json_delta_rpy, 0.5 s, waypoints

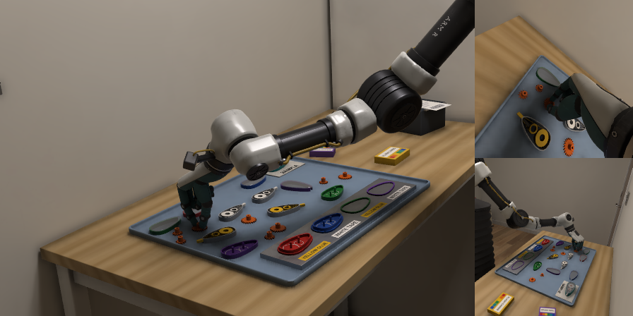R 457 -585 23, 0 1 -100, 17 -98 -1, 0, tips 15 36 124, 16 58 125, 6 44 73, -10 40 65, -21 39 59. Base. Camera 1127 418 546, -58 -75 -31, -77 63 -8

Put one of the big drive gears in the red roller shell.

{"arm": {"position": {"x": -4.0, "y": 17.5, "z": 32.4}, "grip": 0.01, "thumb": {"thumb_x": 0.5, "thumb_y": 5.9, "thumb_z": -1.5}, "index": {"index_x": 0.8, "index_y": -4.7, "index_z": -1.7}, "middle": {"middle_x": 0.0, "middle_y": 0.1, "middle_z": -5.1}, "ring": {"ring_x": 0.0, "ring_y": -0.1, "ring_z": -4.1}, "little": {"little_x": 0.8, "little_y": 0.5, "little_z": -3.5}}, "base": {"forward": -0.3, "left": -0.1, "turn_left": 0.0}}
